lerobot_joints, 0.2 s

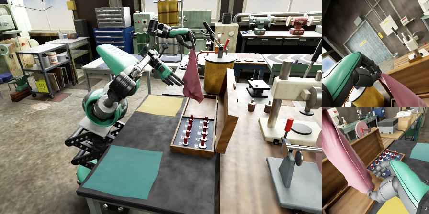R joints 165 27 -92 110 81 -112 161, 550 -66 195, 71 19 -67, 26 -96 0, 45, tips 15 18 124, 23 77 125, 6 77 126, -10 40 66, -22 39 60. L joints 164 -1 -76 56 57 -95 58, 610 -54 377, 57 9 -82, -81 -12 -57, 0, tips 15 -46 123, 24 -53 126, 5 -50 124, -10 -43 56, -22 -42 51. Torso joints 40. Base. Camera 633 -1125 606, -16 87 -47, 99 16 -3
{"right_j1.pos": 164.7, "right_j2.pos": 26.9, "right_j3.pos": -92.2, "right_j4.pos": 109.5, "right_j5.pos": 80.8, "right_j6.pos": -112.3, "right_j7.pos": 160.9, "right_grip.pos": 47, "right_thumb_x.pos": 15.3, "right_thumb_y.pos": 17.5, "right_thumb_z.pos": 124.2, "right_index_x.pos": 23.3, "right_index_y.pos": 77.4, "right_index_z.pos": 125.2, "right_middle_x.pos": 6.2, "right_middle_y.pos": 77.0, "right_middle_z.pos": 125.8, "right_ring_x.pos": -9.7, "right_ring_y.pos": 40.3, "right_ring_z.pos": 66.3, "right_little_x.pos": -21.5, "right_little_y.pos": 39.0, "right_little_z.pos": 59.7, "left_j1.pos": 164.1, "left_j2.pos": -1.4, "left_j3.pos": -75.6, "left_j4.pos": 56.5, "left_j5.pos": 57.2, "left_j6.pos": -95.2, "left_j7.pos": 57.9, "left_grip.pos": 0, "left_thumb_x.pos": 14.8, "left_thumb_y.pos": -45.7, "left_thumb_z.pos": 122.5, "left_index_x.pos": 24.5, "left_index_y.pos": -53.2, "left_index_z.pos": 126.1, "left_middle_x.pos": 5.0, "left_middle_y.pos": -50.3, "left_middle_z.pos": 124.5, "left_ring_x.pos": -10.2, "left_ring_y.pos": -43.4, "left_ring_z.pos": 55.6, "left_little_x.pos": -21.9, "left_little_y.pos": -41.9, "left_little_z.pos": 50.6, "t1.pos": 40.0, "forward.pos": 0.0, "left.pos": 0.0, "turn_left.pos": 0.0}

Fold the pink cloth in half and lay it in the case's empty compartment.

{"right_j1.pos": 163.5, "right_j2.pos": 26.1, "right_j3.pos": -93.2, "right_j4.pos": 107.6, "right_j5.pos": 78.8, "right_j6.pos": -110.9, "right_j7.pos": 159.9, "right_grip.pos": 47, "right_thumb_x.pos": 15.3, "right_thumb_y.pos": 16.6, "right_thumb_z.pos": 124.2, "right_index_x.pos": 23.4, "right_index_y.pos": 77.6, "right_index_z.pos": 125.2, "right_middle_x.pos": 6.2, "right_middle_y.pos": 77.3, "right_middle_z.pos": 126.0, "right_ring_x.pos": -9.9, "right_ring_y.pos": 40.3, "right_ring_z.pos": 66.8, "right_little_x.pos": -21.4, "right_little_y.pos": 39.1, "right_little_z.pos": 60.1, "left_j1.pos": 164.1, "left_j2.pos": -1.4, "left_j3.pos": -75.6, "left_j4.pos": 56.5, "left_j5.pos": 57.2, "left_j6.pos": -95.2, "left_j7.pos": 57.9, "left_grip.pos": 0, "left_thumb_x.pos": 16.5, "left_thumb_y.pos": -57.5, "left_thumb_z.pos": 117.4, "left_index_x.pos": 21.1, "left_index_y.pos": -42.1, "left_index_z.pos": 121.7, "left_middle_x.pos": 5.1, "left_middle_y.pos": -44.3, "left_middle_z.pos": 121.4, "left_ring_x.pos": -10.2, "left_ring_y.pos": -43.0, "left_ring_z.pos": 55.7, "left_little_x.pos": -21.4, "left_little_y.pos": -41.6, "left_little_z.pos": 50.8, "t1.pos": 40.0, "forward.pos": 0.0, "left.pos": 0.0, "turn_left.pos": 0.0}
